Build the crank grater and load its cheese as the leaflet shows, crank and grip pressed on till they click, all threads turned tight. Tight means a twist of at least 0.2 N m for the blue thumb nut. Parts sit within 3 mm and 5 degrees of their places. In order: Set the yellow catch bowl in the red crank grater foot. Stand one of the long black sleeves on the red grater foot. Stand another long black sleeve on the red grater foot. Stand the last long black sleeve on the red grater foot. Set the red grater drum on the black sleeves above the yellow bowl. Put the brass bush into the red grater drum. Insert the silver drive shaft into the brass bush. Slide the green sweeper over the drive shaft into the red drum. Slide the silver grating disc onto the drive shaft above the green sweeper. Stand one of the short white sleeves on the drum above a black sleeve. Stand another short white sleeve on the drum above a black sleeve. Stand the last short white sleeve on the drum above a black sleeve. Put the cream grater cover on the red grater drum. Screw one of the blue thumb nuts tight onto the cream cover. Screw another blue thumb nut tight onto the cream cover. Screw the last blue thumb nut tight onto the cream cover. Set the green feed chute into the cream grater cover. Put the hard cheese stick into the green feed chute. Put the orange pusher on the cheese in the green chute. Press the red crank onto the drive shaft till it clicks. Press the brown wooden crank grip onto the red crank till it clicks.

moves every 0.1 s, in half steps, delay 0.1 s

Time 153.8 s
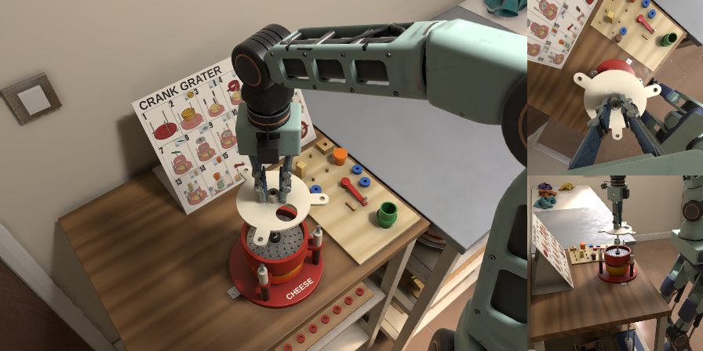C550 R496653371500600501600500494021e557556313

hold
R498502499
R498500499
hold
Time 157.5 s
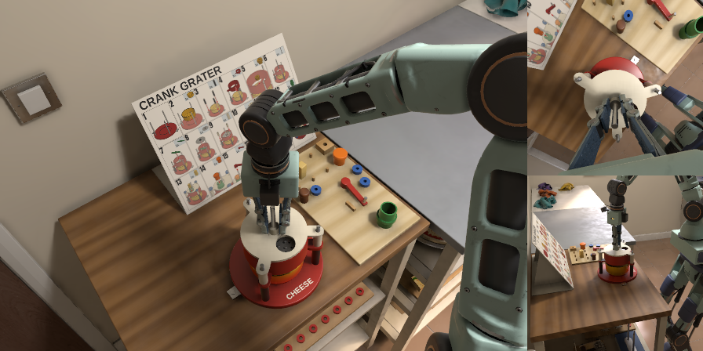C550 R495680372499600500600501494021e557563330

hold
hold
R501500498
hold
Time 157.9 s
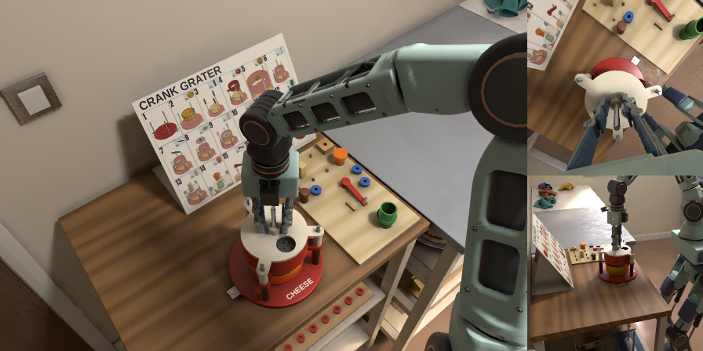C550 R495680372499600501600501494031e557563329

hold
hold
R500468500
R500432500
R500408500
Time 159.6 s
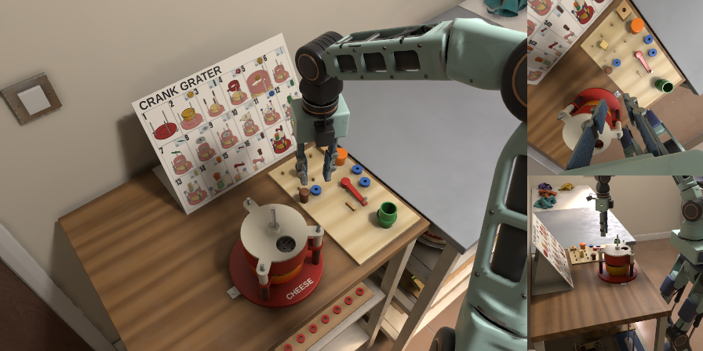C550 R519674400500600500598500518038e571569338

R555556563503484499500
R554554563503486499500
R554554563502486501500
R554554563502484501500e529556543
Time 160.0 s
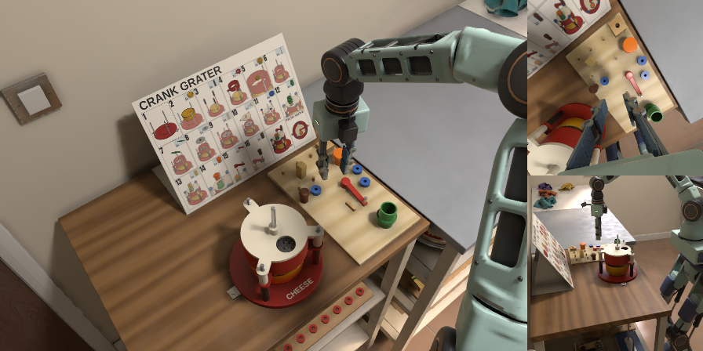C550 R531687414500600501596500530038e577579348

R554554563503484499500e527558542
R550552561503486499500
R546548555501486498500
R534536541501490498500
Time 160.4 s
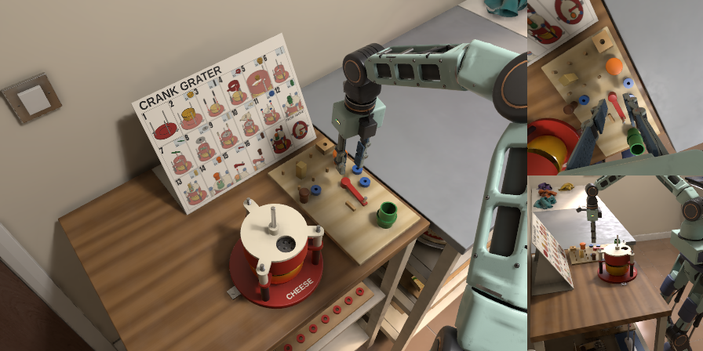C550 R543698428499600501592500540038e582592357

R521522527502494501500
R513512516502496501500
R509508510
hold
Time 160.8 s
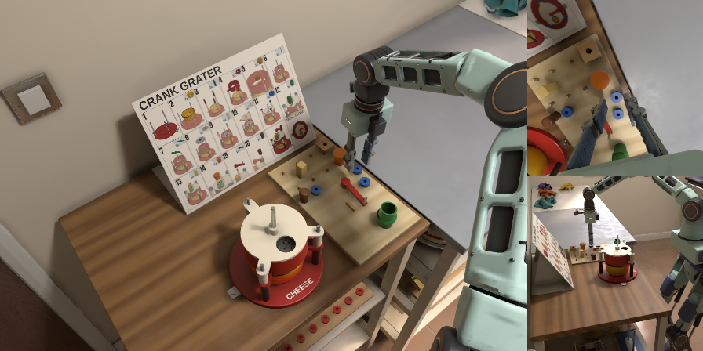C550 R549704434499600500589500545038e584599361

hold
hold
R500514500
R500526500
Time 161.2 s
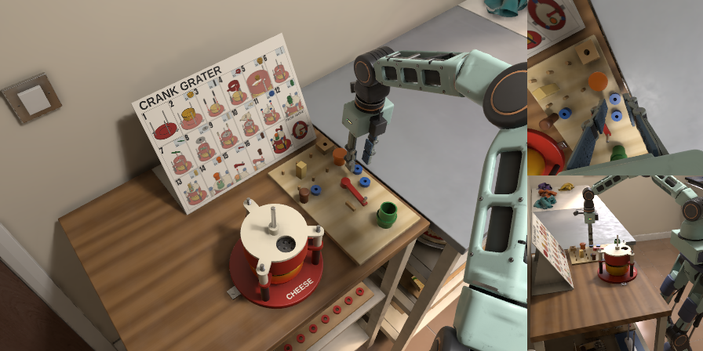C550 R549705435499600501589500546038e584599362

R498526499
R498518499
R500512500
R500508500
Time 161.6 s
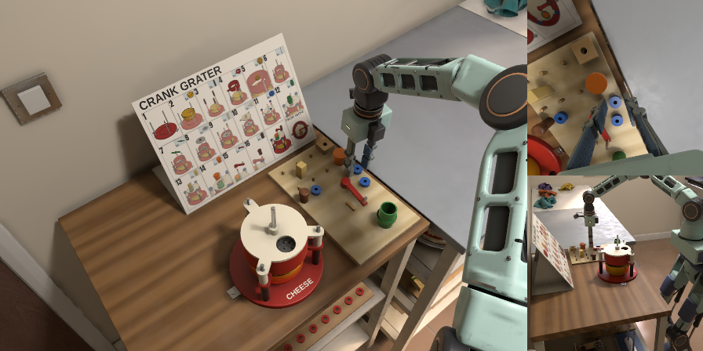C550 R549709435499600501589500546038e583602363

R500504500
hold
R500500500500498500483
hold
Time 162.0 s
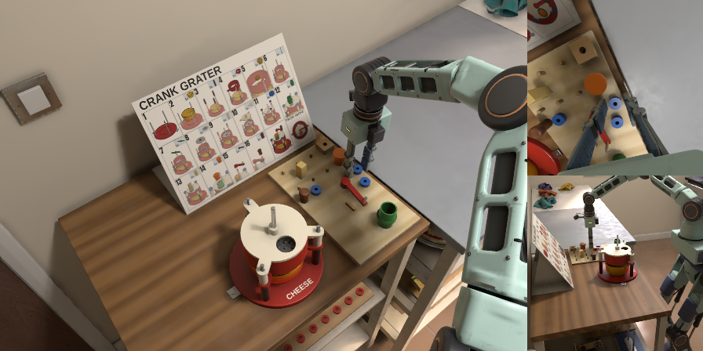C550 R549711435499600501589500546038e583602363

hold
hold
hold
hold
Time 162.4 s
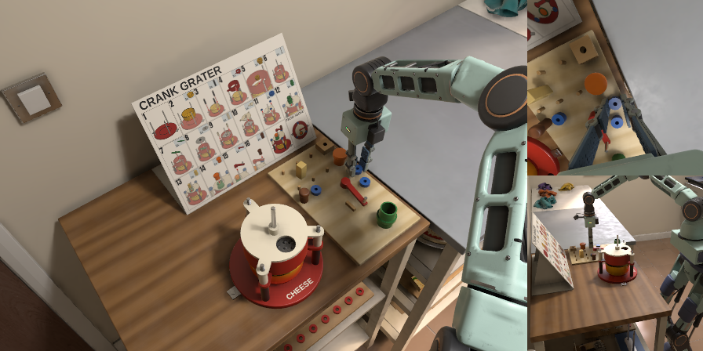C550 R549711435499600501589500546026e583602363

R500500500500500500494
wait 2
R487470490500498500500e500482489
R470444478500492500500e496464479
R447436462501482498500e488454477
R431448453500472500500
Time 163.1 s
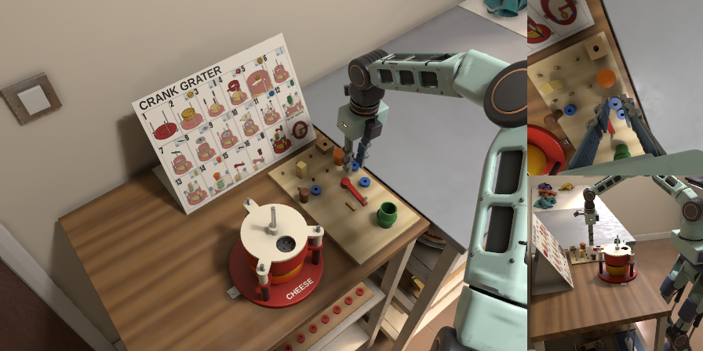C550 R544703431500600501586500550026e583598361

R423454447500470500500
R422456444497470501500
R417454444498470499500
R419456445498470499500e476476485
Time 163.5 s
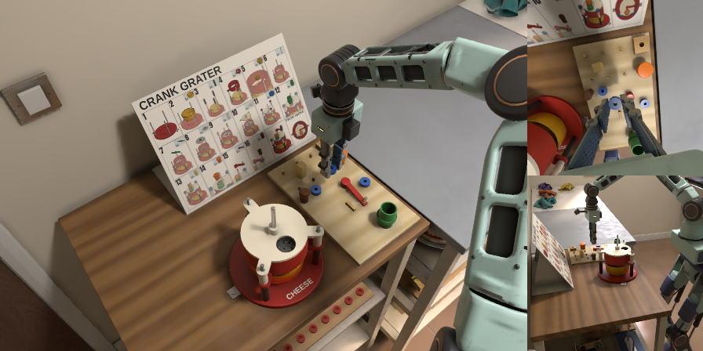C550 R530694421500600502575499566026e578588356

R421456446497470501500
R422456444497470501500
R419454445499472502500
R419456445500472500500
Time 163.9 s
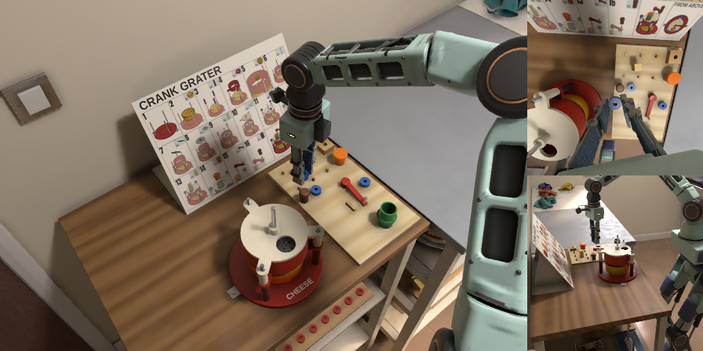C550 R510683408500600501556499583026e572583353

R421456446500470500500e468486493
R421458446500470500500e470492498
R423460447497470501500
R431468453497472501500
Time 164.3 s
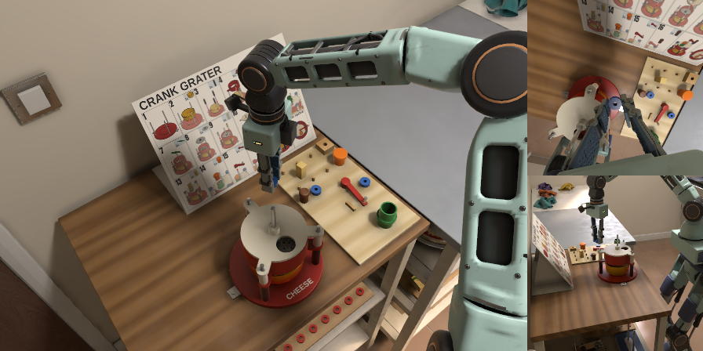C550 R493673396500600502536499593026e565579350

R447482466499480502500
R468498479500490500500
R485506489
R495510496
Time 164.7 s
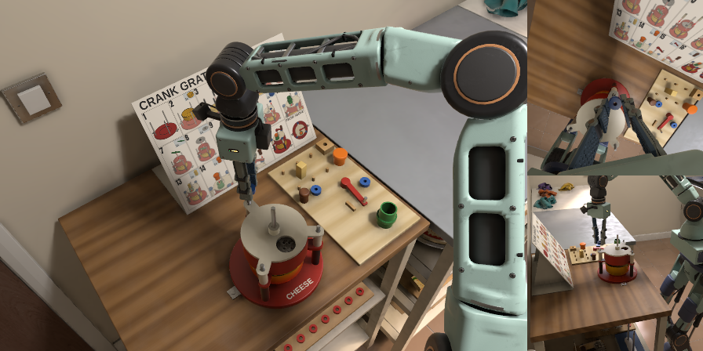C550 R482670389500600501524499597026e559578350

R500508500
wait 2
R500500500
R500502500
R500510500
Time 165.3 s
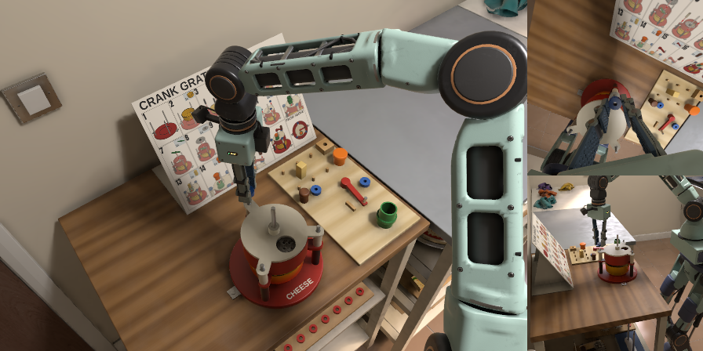C550 R482672389499600501524499597026e558578351

R500518500
R500516500501500498500
R500510500
R498508499
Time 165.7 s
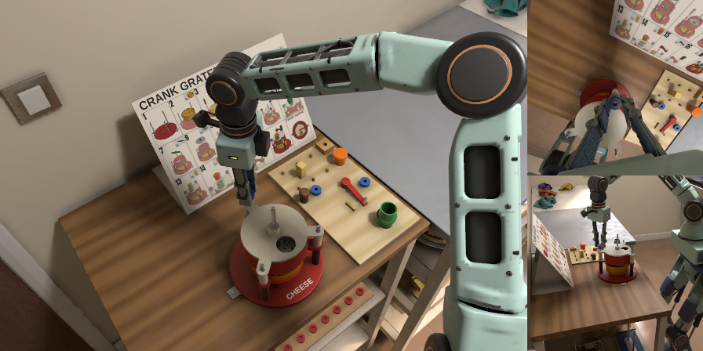C550 R482674389500600501524500597026e558579351

R500508500
hold
hold
hold
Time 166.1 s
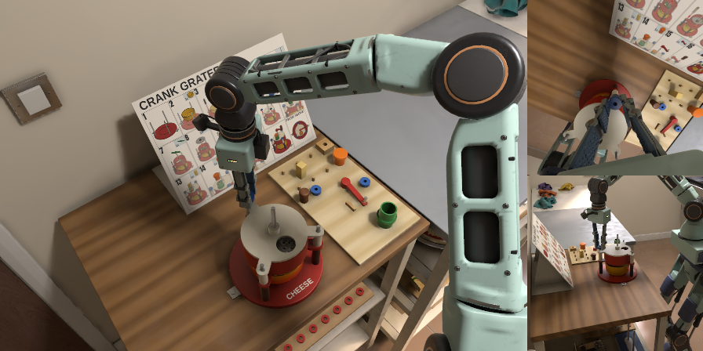C550 R482676389500600501524499597026e557580352

R500506500
R500512500
R500512500
R500508500
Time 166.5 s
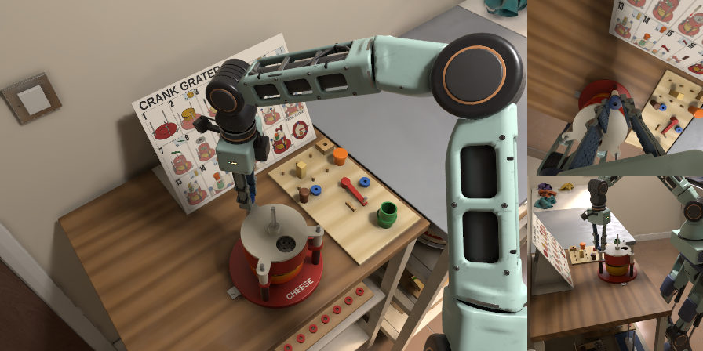C550 R482678389500600501524499597026e557580352

hold
hold
R500502500500542500492e495496496
R500502500500582500500
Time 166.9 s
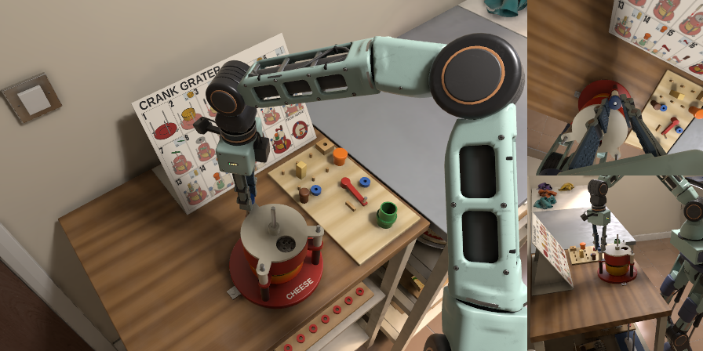C550 R482678389500600501524499597025e557580352

R500502500500598500500
R500502500500600500500
R500502500502598501500e479482478
R500502500503598499500
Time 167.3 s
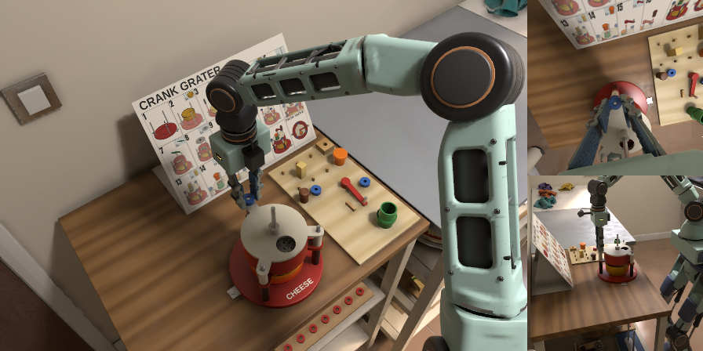C550 R482678389500600500584500554025e553576348

R500502500500598500500
R500502500501598498500e478484480
R500502500501596498500
R500502500501598498500
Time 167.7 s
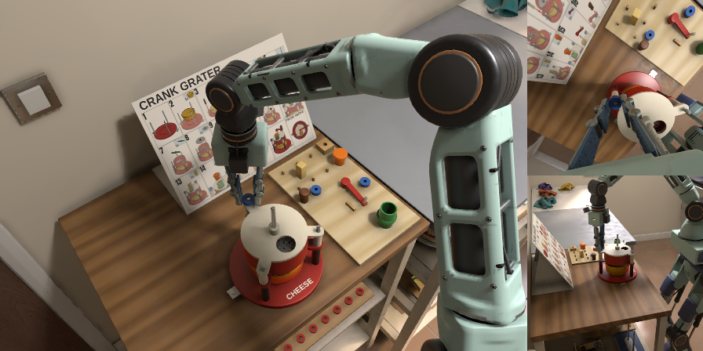C550 R482678389500600500599500483025e549573343

R500500500503598499500
R500500500503598499500e482490481
R500500500501598498500
R500500500500600500500
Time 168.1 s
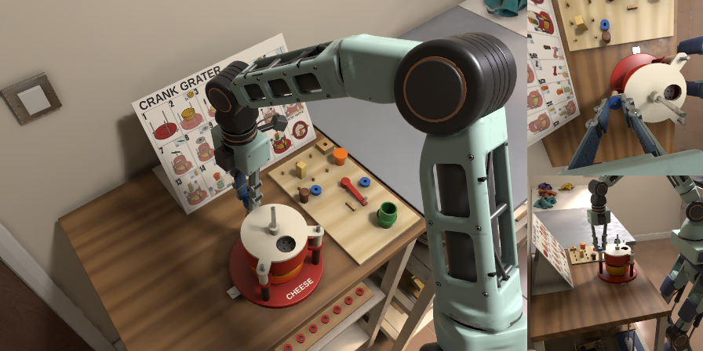C550 R482678389500600501562500421025e544570339

R500500500501598498500
R500500500501592498500
R500500500500558500500e492496492
R500500500500522500500
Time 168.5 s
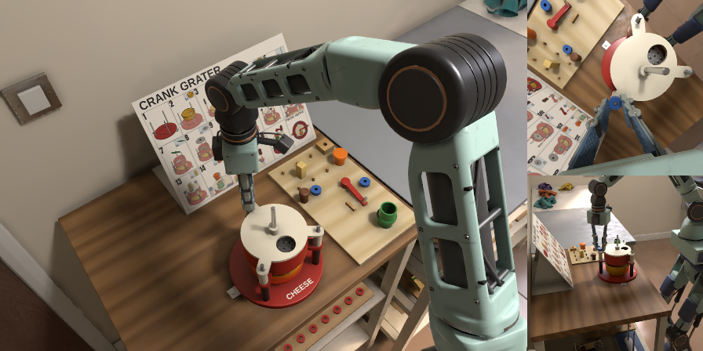C550 R482678389500600500499500400025e539568335

hold
hold
R500500500500456500510
R500500500500414500508
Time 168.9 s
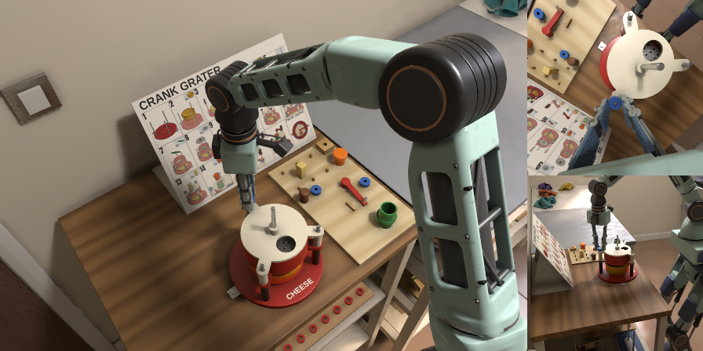C550 R482678389500600500498500400026e539568335

R500500500500396500500e524508519
R500500500500396500500
R500500500497396501500
R500502500497396501500
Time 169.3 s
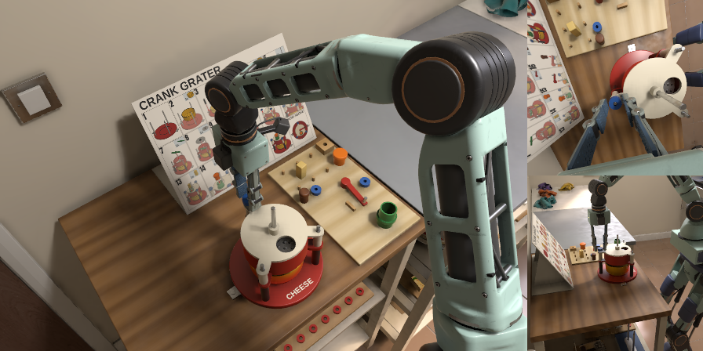C550 R482678389500600501567500426033e543570338

R500502500500396500500e525514524
R500500500500398500500
R500500500498398499500
R500500500498396499500
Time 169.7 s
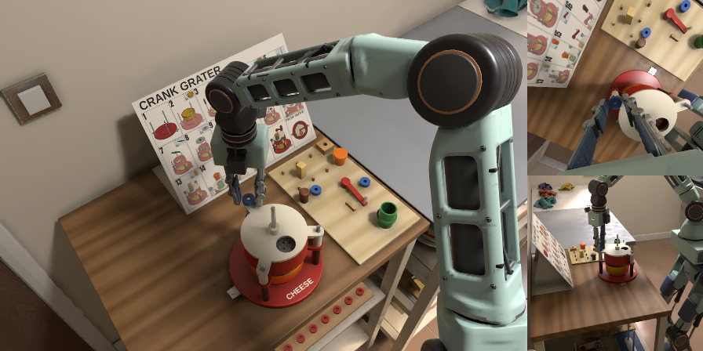C550 R482678389500600501600500495033e548572343

R500500500499398502500e525520524
R500500500499396502500
R502502501498396499500
R498502499498398499500e520524528
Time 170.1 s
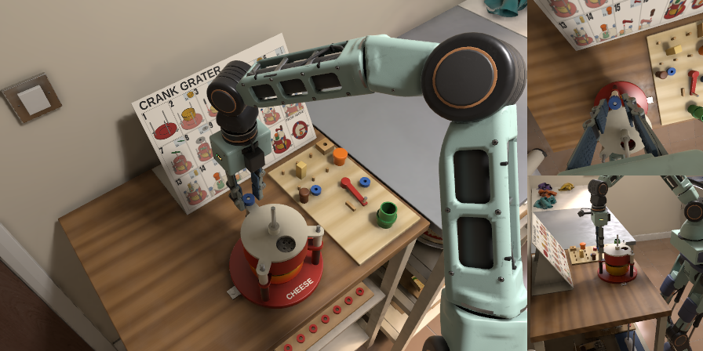C550 R482678389500600501581500559033e553576348

R500500500500396500500
R502500501500398500500e524526526
R501500498498398499500
R498502499498396499500
